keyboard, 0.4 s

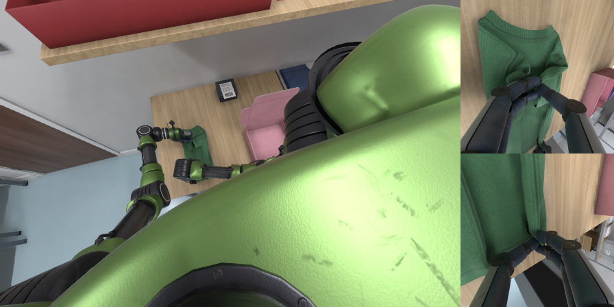R -122 840 152, 56 82 15, 79 -57 21, 0, tips 0 -4 146, 12 5 148, -12 2 146. L -229 828 367, 55 82 15, 79 -57 21, 0, tips 0 7 146, 12 -5 146, -12 -4 147. Base. Camera 1670, 0 95 31, 100 0 0

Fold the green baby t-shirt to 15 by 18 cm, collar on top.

R> a2 s1 L> a8 r2 s6
